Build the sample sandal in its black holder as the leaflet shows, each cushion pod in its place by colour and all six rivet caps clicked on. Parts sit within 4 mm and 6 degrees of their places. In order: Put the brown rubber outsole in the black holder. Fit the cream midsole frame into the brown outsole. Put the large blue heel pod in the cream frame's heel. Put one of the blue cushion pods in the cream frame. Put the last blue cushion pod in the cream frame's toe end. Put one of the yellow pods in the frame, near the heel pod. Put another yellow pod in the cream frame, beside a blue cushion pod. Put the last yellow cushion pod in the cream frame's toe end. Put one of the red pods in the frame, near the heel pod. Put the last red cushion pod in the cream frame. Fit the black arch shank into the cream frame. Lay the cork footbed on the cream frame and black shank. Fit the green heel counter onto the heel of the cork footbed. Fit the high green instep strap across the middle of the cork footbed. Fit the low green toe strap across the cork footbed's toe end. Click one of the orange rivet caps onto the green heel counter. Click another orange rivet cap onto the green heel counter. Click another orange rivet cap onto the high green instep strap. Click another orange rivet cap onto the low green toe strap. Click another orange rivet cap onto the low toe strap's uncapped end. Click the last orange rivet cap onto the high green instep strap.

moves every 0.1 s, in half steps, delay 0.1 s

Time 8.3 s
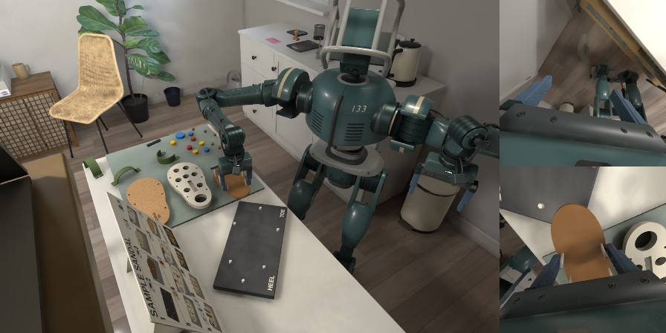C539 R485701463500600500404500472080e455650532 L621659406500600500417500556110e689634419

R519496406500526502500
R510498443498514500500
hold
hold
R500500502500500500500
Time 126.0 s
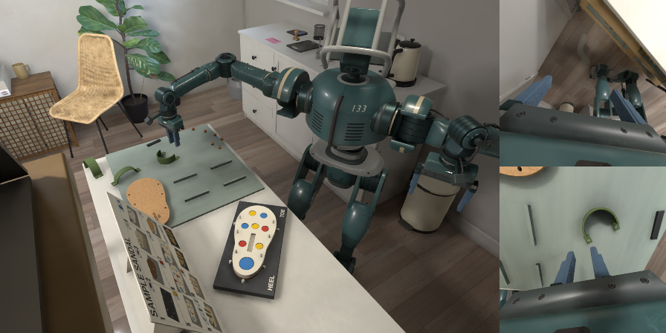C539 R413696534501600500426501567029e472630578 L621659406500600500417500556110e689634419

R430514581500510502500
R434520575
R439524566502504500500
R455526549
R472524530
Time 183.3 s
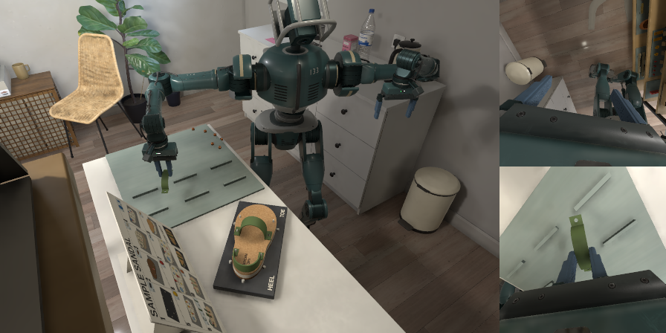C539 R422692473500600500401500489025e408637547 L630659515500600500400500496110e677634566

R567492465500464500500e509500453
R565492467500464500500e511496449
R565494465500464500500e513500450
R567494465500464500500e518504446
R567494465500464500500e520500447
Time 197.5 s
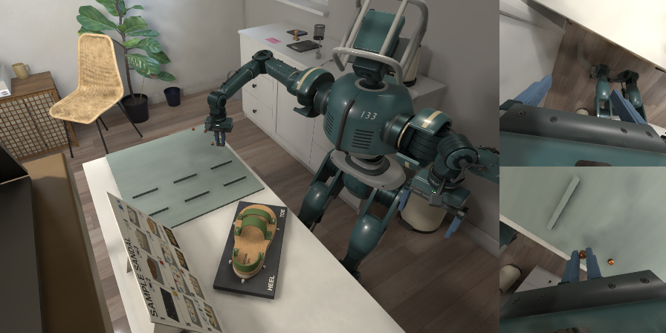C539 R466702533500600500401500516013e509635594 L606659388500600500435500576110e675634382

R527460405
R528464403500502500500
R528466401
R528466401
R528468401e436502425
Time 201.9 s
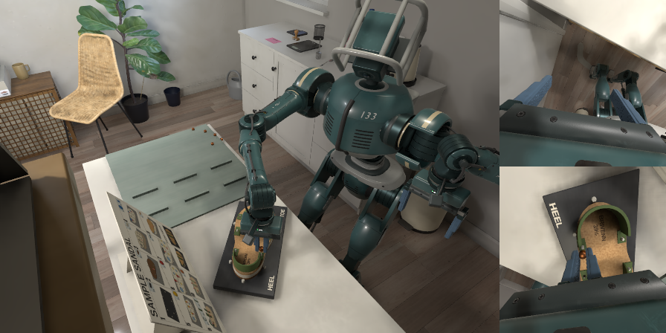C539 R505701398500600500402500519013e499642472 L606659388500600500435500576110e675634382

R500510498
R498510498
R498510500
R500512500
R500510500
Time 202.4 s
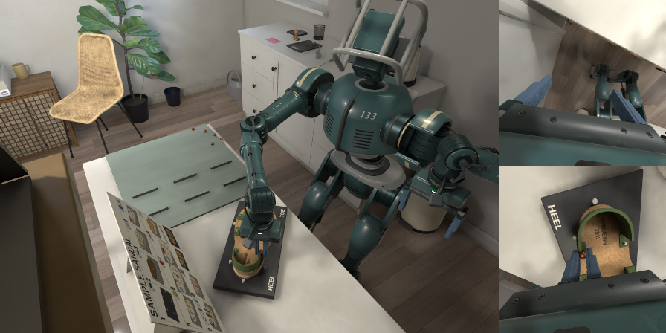C539 R504704397500600500402500519013e500644472 L606659388500600500435500576110e675634382

hold
R500504500
R500508500
R500514502
R500500500
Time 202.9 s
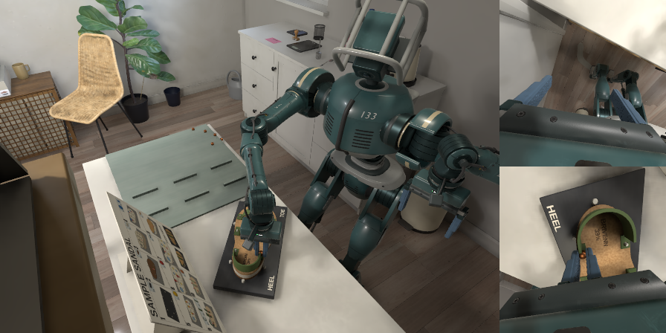C539 R504705397500600499402500519013e500644472 L607659388500600500435500576110e675634382

hold
hold
hold
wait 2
R502496502
R502494502
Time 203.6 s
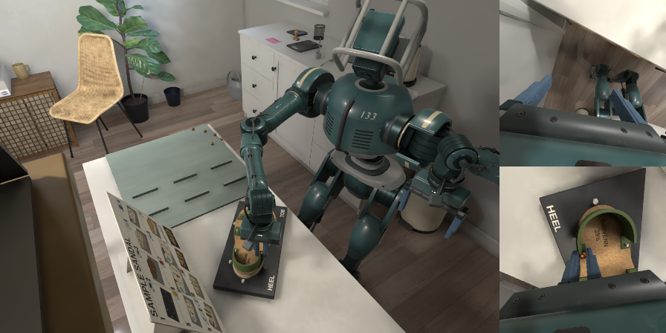C539 R505704397500600500402500519013e500644472 L606659387500600500435500576110e675634382

hold
hold
hold
R500498500502500502510
R500498500502500502506
hold
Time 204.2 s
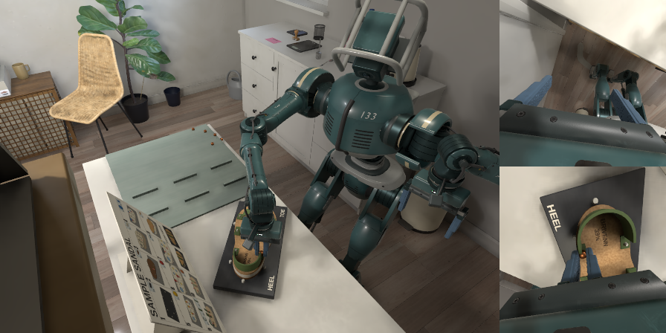C539 R505704397500600500402500519021e500644472 L606659388500600500435500576110e675634382

hold
R500488500
R500468500
R500452500
R500448500
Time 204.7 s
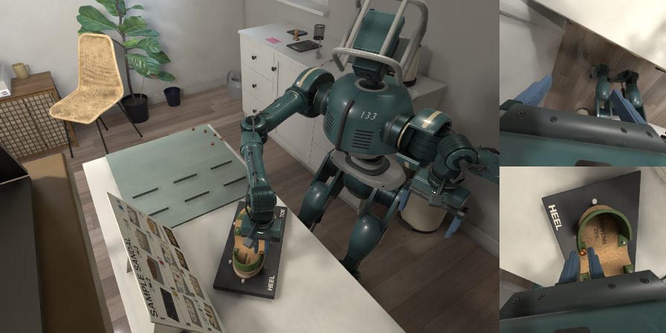C539 R505699397500600500402499519019e500641472 L606659388500600500435500576110e675634382

R496446511
R490438531
R484442556e452472554
R475456581e440476573
R468474596500498498507e437488588 Le498502500
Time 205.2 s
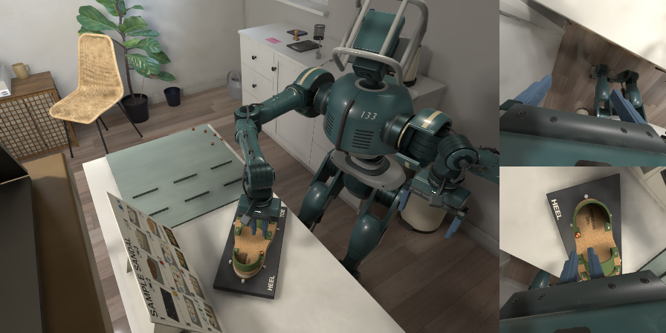C539 R501683408499600500402499519019e490634483 L606659388500600500435500576110e675634382

R466486599e442498595
R467490602
R469500604
R467504602
R465506601
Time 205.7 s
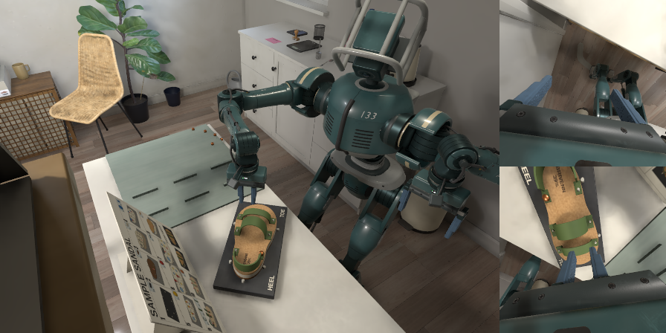C539 R492680436500600499402500518026e477635510 L606659388500600500435500576110e675634382

R467508604
R467510604e491500608
R467512602
R467512602
R468514600
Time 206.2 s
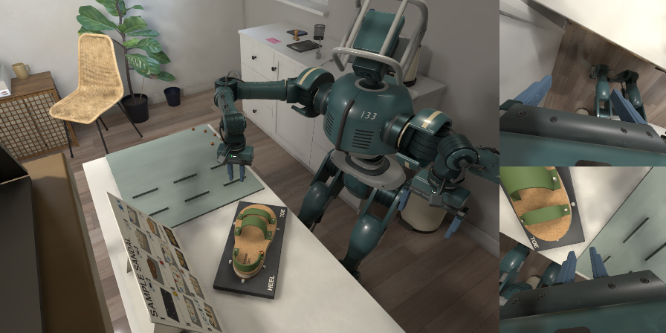C539 R483683462500600499402500518026e475636539 L606659388500600500435500576110e675634382

R468516600502498500500
R468516600
R468516600
R468518600
R468520600
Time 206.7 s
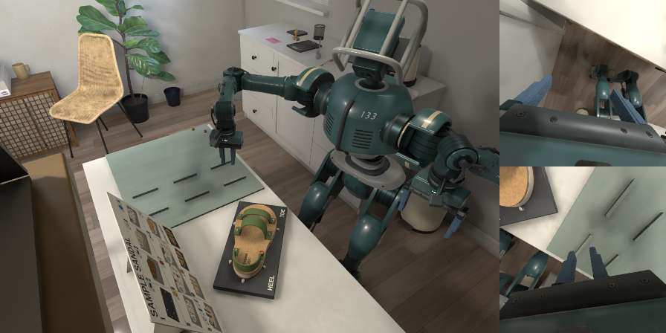C539 R473687492500600500401500517026e484638566 L606659388500600500435500576110e675634382

R468520600
R468520600
R468522600
R468524600
R468526598
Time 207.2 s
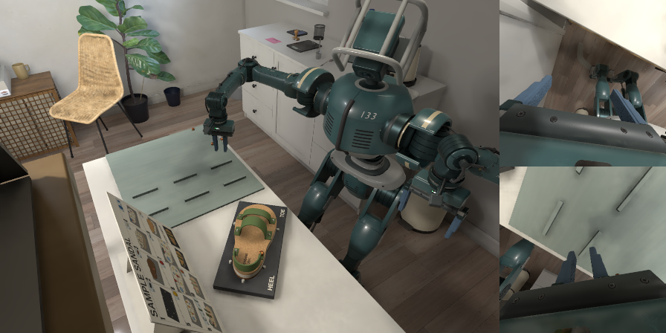C539 R464693520500600500401500517026e499636586 L606659388500600500435500576110e675634382

R468528598500498500500
R468528596e546496537
R468530596e541498530
R469534592e533498522
R472536586e524498514
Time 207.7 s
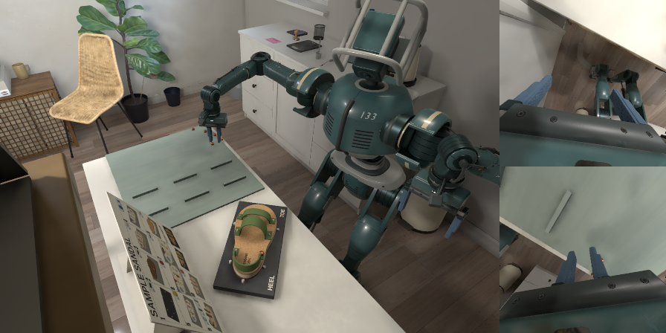C539 R456702546500600500401500516026e511635595 L606659388500600500435500576110e675634382

R478536567
R486532544
R492522523
R496510509
hold
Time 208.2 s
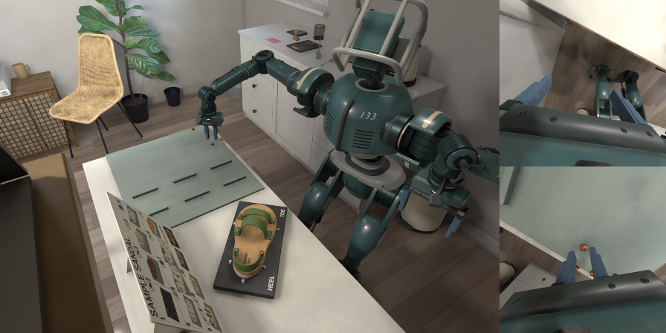C539 R452709557500600500401500516026e513634596 L606659388500600500435500576110e675634382

hold
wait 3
R500500498
hold
hold
hold
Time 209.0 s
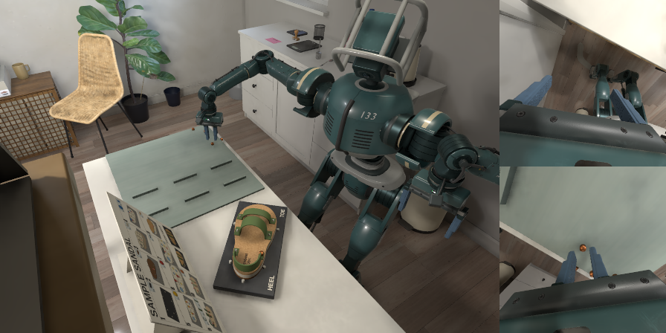C539 R452709557500600500401500516026e513634596 L606659388500600500435500576110e675634382

R500516500
R500532500
R500534500
R500526500
R500514500
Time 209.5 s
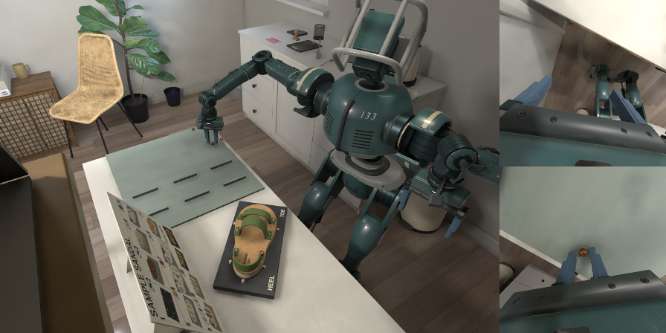C539 R452716557500600500401500516026e511635595 L606659388500600500435500576110e675634382

hold
hold
R500500500500500500481
hold
hold
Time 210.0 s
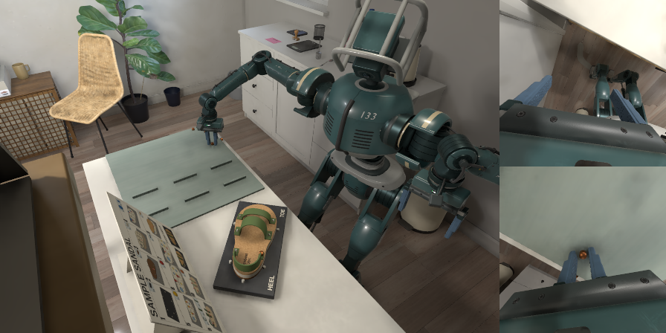C539 R452716557500600500401500516013e511635595 L606659388500600500435500576110e675634382

hold
hold
hold
R500490500
R500478498
R505470485
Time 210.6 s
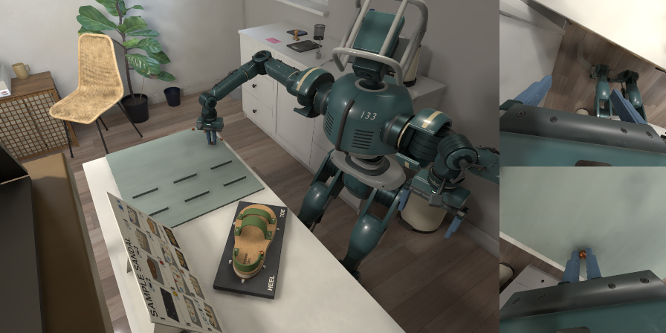C539 R452713557500600500401500516013e512634596 L606659388500600500435500576110e675634382

R508464467
R512462443
R517460420
R519462408
R519466404
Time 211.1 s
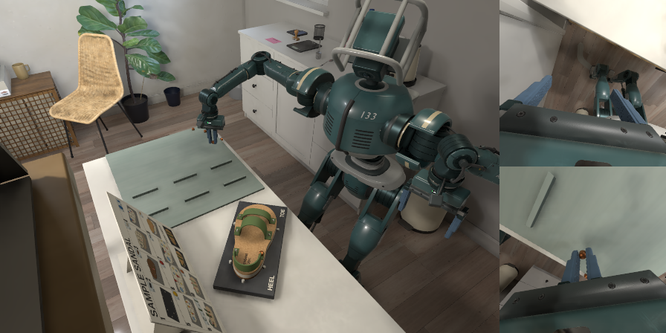C539 R456703540500600500401500516013e508635593 L606659388500600500435500576110e675634382

R520468402
R520470400
R520474400
R520476400500502500500
R520476400
